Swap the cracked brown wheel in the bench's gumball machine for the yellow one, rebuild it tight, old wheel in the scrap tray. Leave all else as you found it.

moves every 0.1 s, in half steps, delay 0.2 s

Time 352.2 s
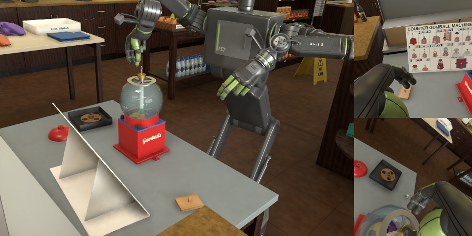C525 R464583548500600500446500584028t516527623i524570625m506570624r490540565l479539558e472515600 L550596511460586530560500580070t515495625i524411625m506411625r490459566l479461560e659552503

R398564511498450501500e449548538
R409580528498450501500e434568559
R419586538498450501500e428588571
R423590540498452501500e438592577
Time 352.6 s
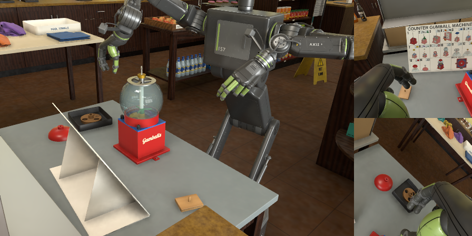C525 R444590545501600501423500564036t515522624i524572626m506572625r490540566l479539559e465521603 L549597510460586530560500580070t515495625i524411625m506411625r490459566l479461560e659552503

R423590540498452501500e452590579
R423590540498452501500
R423588540498454501500e477566570
R424588539498454501500e485562566
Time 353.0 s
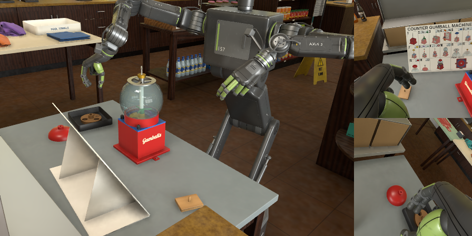C525 R423611553501600501404501528036t515522624i524572626m506573625r490540566l479539559e452540619 L549597511460587530560500580070t515495625i524411625m506411625r490459566l479461560e659552503

R423588540498452501500e491554554
R422588539498452501500e496544545
R422586539496454501500e496552535
R422588539496454501500e501556524
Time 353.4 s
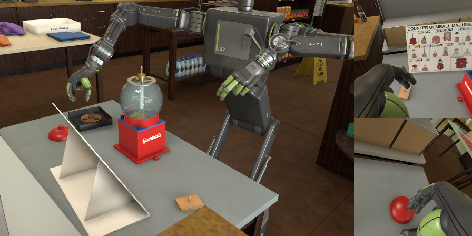C525 R405631561500600501400501494036t515522624i524572626m506573625r490540566l479539559e448553632 L549597511460587530560500580070t515495625i524411625m506411625r490459566l479461560e659552503

R424586539498454501500
R432570533498460501500
R443556528497468502500
R456540521498476504500
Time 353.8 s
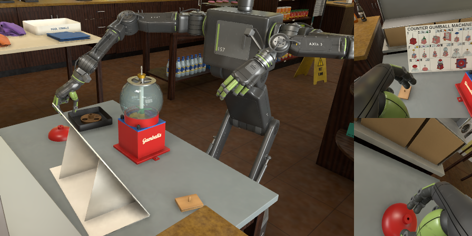C525 R388650569501600501408502461036t515522624i524572626m506573625r490540566l479539559e448564637 L549596511460587530560500580070t515495625i524411625m506411625r490459566l479461560e659552503

R469526516498484504500
R483514508498490504500
R495504504500496503500
hold
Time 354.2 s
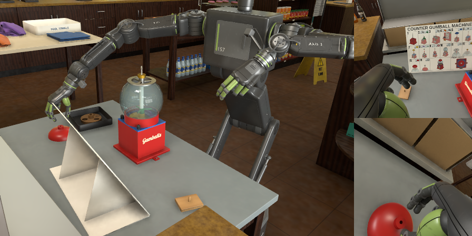C525 R380658573501600500415501447036t515522624i524572626m506573625r490540566l479539559e449573633 L549596511460587530560500580070t515495625i524411625m506411625r490459566l479461560e659552503

hold
hold
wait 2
R503496498
R505496496
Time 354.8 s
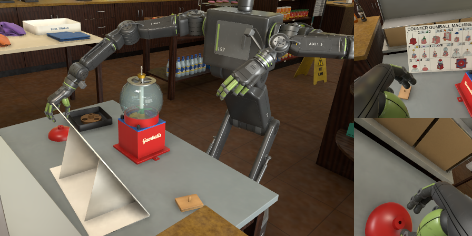C525 R379659573500600500416500445036t515522624i524572626m506573625r490540566l479539559e449574633 L549596511460587530560500580070t515495625i524411625m506411625r490459566l479461560e659552503

R504496499
hold
hold
R500518500
R498540501
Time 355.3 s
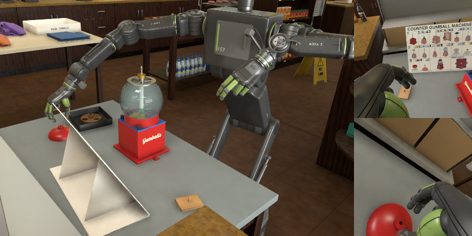C525 R380659573500600500416500445036t515522624i524572626m506573625r490540566l479539559e449574633 L549597511460587530560500580070t515495625i524411625m506411625r490459566l479461560e659552503

R500548500
R500540500
R501522502
R501506502
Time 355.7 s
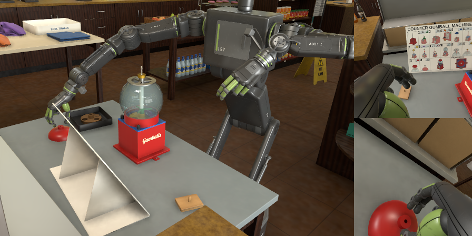C525 R379665573500600500416500445036t515522624i524572626m506573625r490540566l479539559e450580629 L549596511460587530560500580070t515495625i524411625m506411625r490459566l479461560e659552503

hold
hold
Rt500507500i500493500m500494500
Rt500512500i500488500m500488500
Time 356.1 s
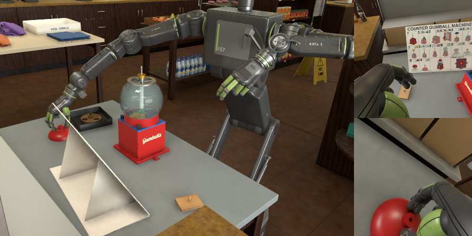C525 R379670573500600500416500445036t515522624i524572626m506573625r490540566l479539559e451583627 L549596511460587530560500580070t515495625i524411625m506411625r490459566l479461560e659552503

Rt500506500i500496499m500494500
Rt500511497i499494498m500496498r500500499l500500499
Rt502521492i499491496m500493496r500500497l500500498
Rt503532486i498484495m499487494l501500497
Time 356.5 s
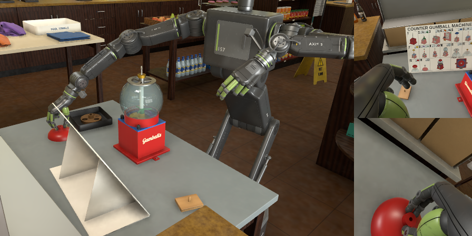C525 R379670572500600500416500445021t515528625i524564625m506564625r490540566l479539559e451583627 L549596511460587530560500580070t515495625i524411625m506410625r490459566l479461560e659552503

Ri498484494m499487494r500500497
Rt503530487i497483494m499486494r500500497l501501497
Rm500486494
Rr500500497l500500498
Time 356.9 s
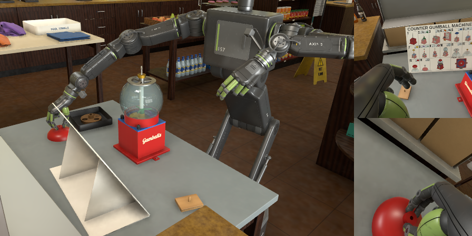C525 R379670572500600499416500445016t515533623i524563625m505563624r491540563l479539557e451583627 L549596511460587530560500580070t515495625i524411625m506411625r490459566l479461560e659552503

Rr499500497l500500498
R503494500
R504484502r500501497l500501498
R506470501
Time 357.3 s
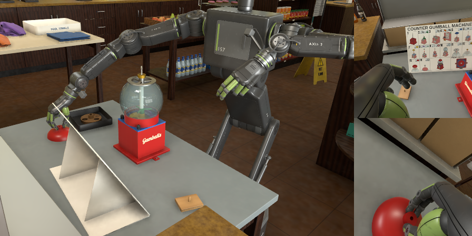C525 R379670572500600499416500445016t515532623i523562624m506563624r490540559l479540554e451583627 L549597511460587530560500580070t515495625i524411625m506411625r490459566l479461560e659552503

R512448499e484446519
R524430495r499501499l500501499e484430532
R548418491500500497500
R572412486
